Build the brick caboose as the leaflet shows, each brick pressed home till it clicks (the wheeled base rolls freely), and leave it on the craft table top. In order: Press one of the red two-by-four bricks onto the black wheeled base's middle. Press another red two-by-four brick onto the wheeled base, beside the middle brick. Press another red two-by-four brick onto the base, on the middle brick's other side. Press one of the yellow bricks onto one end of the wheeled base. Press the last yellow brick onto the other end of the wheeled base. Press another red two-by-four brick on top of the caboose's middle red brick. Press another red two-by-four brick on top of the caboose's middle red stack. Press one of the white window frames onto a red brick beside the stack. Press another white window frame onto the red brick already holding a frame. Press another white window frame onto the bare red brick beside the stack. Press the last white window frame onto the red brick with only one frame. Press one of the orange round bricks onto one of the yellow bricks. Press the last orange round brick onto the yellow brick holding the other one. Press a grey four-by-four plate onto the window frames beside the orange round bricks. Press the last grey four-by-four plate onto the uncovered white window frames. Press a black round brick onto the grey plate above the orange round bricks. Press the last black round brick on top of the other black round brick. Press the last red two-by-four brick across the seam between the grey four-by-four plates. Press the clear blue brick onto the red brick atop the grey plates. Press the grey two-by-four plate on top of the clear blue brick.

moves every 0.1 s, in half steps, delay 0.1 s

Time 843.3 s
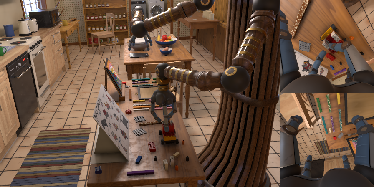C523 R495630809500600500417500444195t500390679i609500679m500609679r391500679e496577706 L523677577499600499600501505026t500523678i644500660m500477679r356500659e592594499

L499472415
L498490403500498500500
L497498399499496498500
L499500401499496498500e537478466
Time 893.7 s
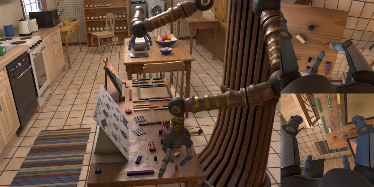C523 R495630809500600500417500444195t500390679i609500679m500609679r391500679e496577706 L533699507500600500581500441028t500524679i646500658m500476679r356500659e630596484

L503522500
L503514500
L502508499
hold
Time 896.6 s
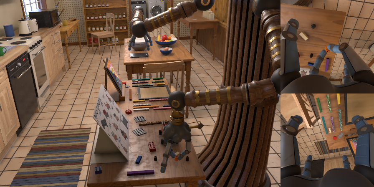C523 R495630809500600500417500444195t500390679i609500679m500609679r391500679e496577706 L533689507500600500581500441010t500514678i618500676m500484678r380500676e631592482

hold
L503498500i497500501r502500501
L503484500500496500500
L502468503500490500500
L500454517502486499500
L498446536502482499500
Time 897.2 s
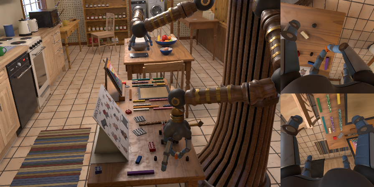C523 R495630809500600500417500444195t500390679i609500679m500609679r391500679e496577706 L533685508500600500583500445010t500514678i616500677m500485678r381500676e631591481

L495450559500478500500e479502505
L492460582500474500500e468512513
L490472593500472500500e460524523
L489484596500472500500e457532530
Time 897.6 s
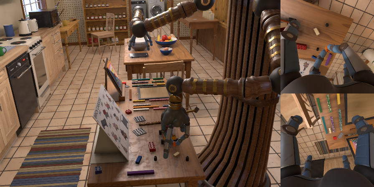C523 R495630809500600500417500444195t500390679i609500679m500609679r391500679e496577706 L531674523500600500592500461010t500514678i615500677m500485678r381500676e626593484

L490492597502472499500e455536537
L490492597502474499500e454536539
L491492599500474500500e451536542
L491492599500472500500e452538546
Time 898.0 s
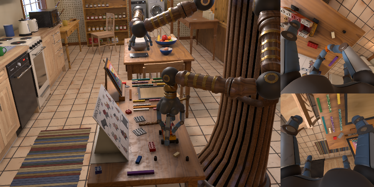C523 R495630809500600500417500444195t500390679i609500679m500609679r391500679e496577706 L529673542500600500598500479010t500514678i615500677m500485678r381500676e619599490

L490492597500472500500e451536549
L490492597501474502500e451534552
L490494597501474502500e451534556
L492498596500474500500e452532561
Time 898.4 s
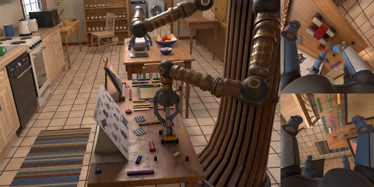C523 R495630809500600500417500444195t500390679i609500679m500609679r391500679e496577706 L526671566500600501600500503010t500514678i615500677m500485678r381500676e606609503

L493504591500474500500e457530560
L493512581501478502500
L494524558501488502500
L498532536501496502500
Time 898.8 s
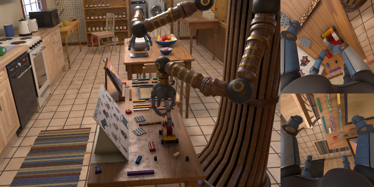C523 R495630809500600500417500444195t500390679i609500679m500609679r391500679e496577706 L523673585501600500598499521010t500514678i616500677m500485678r381500676e599615515

L502526516501498502500
L503516505
L503508500
hold
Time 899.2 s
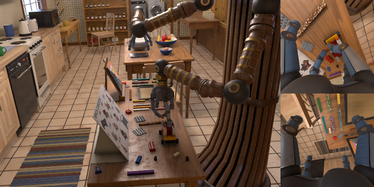C523 R495630809500600500417500444195t500390679i609500679m500609679r391500679e496577706 L523678589500600501597499522010t500514678i615500677m500485678r381500676e599617517

hold
hold
L502502499
L500508497498500501500
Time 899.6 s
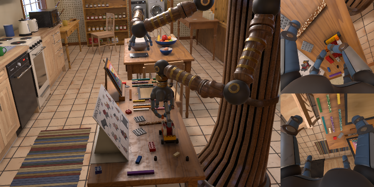C523 R495630809500600500417500444195t500390679i609500679m500609679r391500679e496577706 L523678589500600501598500522010t500514678i615500677m500485678r381500676e599617517

L500516497
L503522498
L503526498
L502526499e500500503
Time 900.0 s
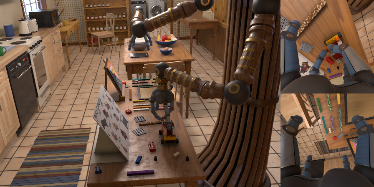C523 R495630809500600500417500444195t500390679i609500679m500609679r391500679e496577706 L523683588500600500598500522010t500514678i615500677m500485678r381500676e600618518

L503522500
L504516499
L503510500
L502506499
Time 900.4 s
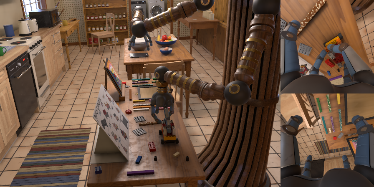C523 R495630809500600500417500444195t500390679i609500679m500609679r391500679e496577706 L523687589500600500598500522010t500514678i615500677m500485678r381500676e601618519

L502504496
L503502493
hold
L503502498
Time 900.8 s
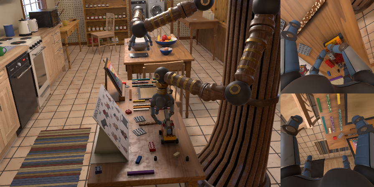C523 R495630809500600500417500444195t500390679i609500679m500609679r391500679e496577706 L523688588500600500598500522010t500514678i615500677m500485678r381500676e601618519

hold
L503502500
L503502500
L503504498
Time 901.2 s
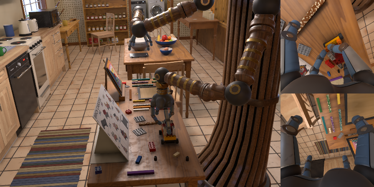C523 R495630809500600500417500444195t500390679i609500679m500609679r391500679e496577706 L523689588500600500598500522010t500514678i615500677m500485678r381500676e601619519

hold
L502504499
L503504500
hold
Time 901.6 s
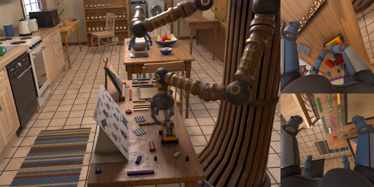C523 R495630809500600500417500444195t500390679i609500679m500609679r391500679e496577706 L523689588500600500598500522010t500514678i616500677m500484678r381500676e601619519

hold
L503498498
L503496498
L502494499
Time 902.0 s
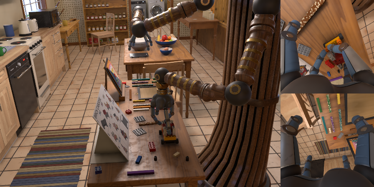C523 R495630809500600500417500444195t500390679i609500679m500609679r391500679e496577706 L523689588500600500598500522010t500514678i615500677m500484679r381500676e602619519

L503494500
L504496499
hold
L504500499
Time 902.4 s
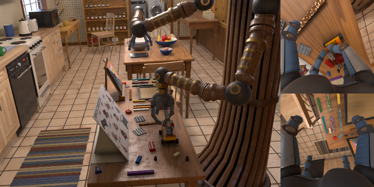C523 R495630809500600500417500444195t500390679i609500679m500609679r391500679e496577706 L523688588500600500598500522010t500514678i616500677m500484679r381500676e601619519

L504502499
L503504498
L502504499
L502502499
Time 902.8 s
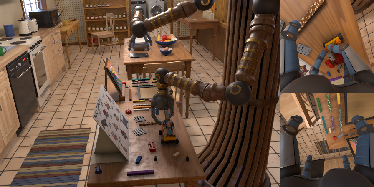C523 R495630809500600500417500444195t500390679i609500679m500609679r391500679e496577706 L523689588500600500598500522010t500514678i615500677m500484679r381500676e602619519

L502502499
hold
hold
L503504498
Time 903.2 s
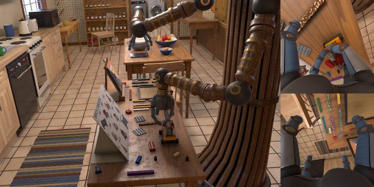C523 R495630809500600500417500444195t500390679i609500679m500609679r391500679e496577706 L523689588500600500598500522010t500514678i615500677m500484679r381500676e602619519

L503506498
L503508500
L503508500
hold
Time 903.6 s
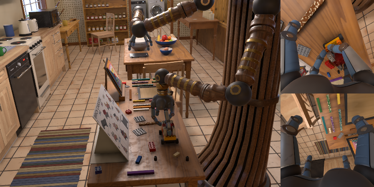C523 R495630809500600500417500444195t500390679i609500679m500609679r391500679e496577706 L523690588500600500598500522010t500514678i615500677m500485678r381500676e602619519

hold
L502502499
L502500499
L502500499
L502498499
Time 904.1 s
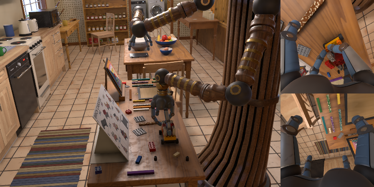C523 R495630809500600500417500444195t500390679i609500679m500609679r391500679e496577706 L523690588500600500598500522010t500514678i616500677m500485678r381500676e602619519

hold
hold
Lt500493497m500512494r501500500
Lt500498499m500504498
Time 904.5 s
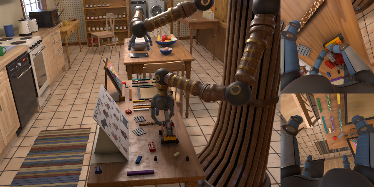C523 R495630809500600500417500444195t500390679i609500679m500609679r391500679e496577706 L523690588500600500598500522010t500514678i615500677m500485678r382500676e602619519

Lt500501500m500499500r499500500
Lm500499500r499500500
Lt500502499m500498499
Lt500502499m500498499
Lt500504500m500496500
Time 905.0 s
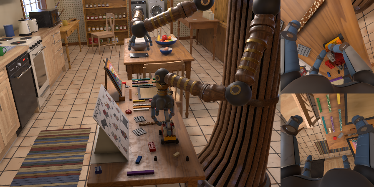C523 R495630809500600500417500444195t500390679i609500679m500609679r391500679e496577706 L523690588500600500598500522015t500517678i616500677m500483678r381500676e602619519

L504498499t500503500i502500499m500497500r498500499
L504496499i515500492m500498501r486500492
L502488499t500501500i520500489r484500491
L502478499t500501501i520500488r486500491
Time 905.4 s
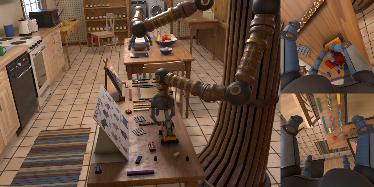C523 R495630809500600500417500444195t500390679i609500679m500609679r391500679e496577706 L523690588500600500598500522021t500520678i623500673m500479679r374500673e602619519

L503466498i516500489r491500493e487488492
L502458499i511500491r494500495e483486490
L502458499i507500494r493500494
L503466500i504500496r493500494
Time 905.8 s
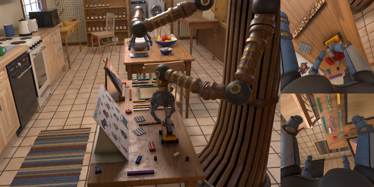C523 R495630809500600500417500444195t500390679i609500679m500609679r391500679e496577706 L523682588500600500598500522022t500521679i642500661m500479679r366500667e600617517

L503476500r495500496
L502486499r494500495
L502492499r494500495
hold
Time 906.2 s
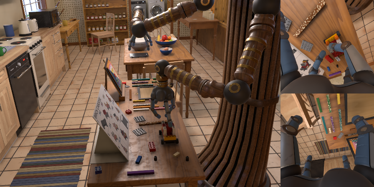C523 R495630809500600500417500444195t500390679i609500679m500609679r391500679e496577706 L523678588500600500598500522022t500521679i645500658m500479679r364500666e599616517

hold
Lr495500496
Lt500501500m500499500r492500493
Lt500513504i496500504m500487504r497500497
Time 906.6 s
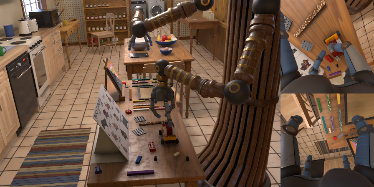C523 R495630809500600500417500444195t500390679i609500679m500609679r391500679e496577706 L523677588500600500598500522022t500521679i645500658m500479679r361500664e599616517

Lt500539509i484500512m500458509r510500507
Lt500564506i472500518m500435506r517500511
Lt500573496i469500517m500433499r520500511
Lt500545494m500446491r513500505
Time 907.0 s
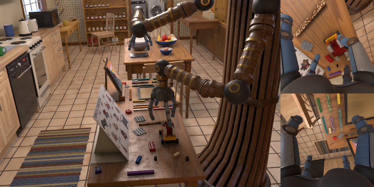C523 R495630809500600500417500444195t500390679i609500679m500609679r391500679e496577706 L523678588500600500598500522143t500583687i621500674m500421687r381500677e599616517

Lt500527492i489500505r505500501
hold
Lr503500500
Lr503500500
